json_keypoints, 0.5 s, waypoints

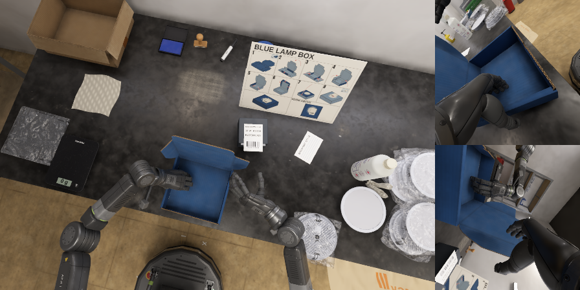R 662 -184 212, 91 32 -26, -29 95 13, 78, tips 15 1 125, 21 93 125, 4 93 125, -12 94 122, -27 92 108. L 589 76 21, 0 8 -100, -9 99 8, 76, tips 15 -1 125, 21 -92 125, 5 -91 125, -12 -93 122, -27 -95 107. Base. Camera 543 -104 1113, 22 5 -97, 22 -98 0
{"right": {"points": [552.9, -221.9, 242.7, 676.7, -229.9, 205.4, 648.0, -137.4, 218.4], "thumb": [14.9, 0.6, 124.8], "index": [21.0, 93.3, 125.5], "middle": [4.2, 93.3, 125.1], "ring": [-12.1, 94.2, 121.7], "little": [-27.2, 92.4, 108.0]}, "left": {"points": [589.1, 65.7, 140.2, 584.7, 123.4, 24.7, 593.7, 28.2, 16.6], "thumb": [14.7, -0.5, 124.8], "index": [20.6, -92.2, 125.3], "middle": [4.6, -90.8, 124.9], "ring": [-12.3, -93.5, 121.7], "little": [-27.4, -95.1, 106.8]}, "base": [0.0, 0.0, 0.000]}

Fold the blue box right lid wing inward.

{"right": {"points": [555.1, -222.0, 242.8, 678.8, -230.1, 205.1, 650.1, -137.5, 218.2], "index": [20.9, 92.9, 125.4], "middle": [4.1, 93.1, 125.0], "ring": [-12.1, 94.4, 121.7], "little": [-28.1, 94.7, 107.3]}, "left": {"points": [590.0, 64.6, 130.6, 584.5, 127.1, 16.6, 593.9, 27.4, 5.9], "thumb": [14.7, -1.1, 124.8], "index": [20.9, -95.0, 125.3], "middle": [3.2, -97.4, 125.8], "ring": [-12.2, -93.1, 121.7], "little": [-27.2, -94.3, 107.3]}, "base": [0.1, 0.0, 0.000]}
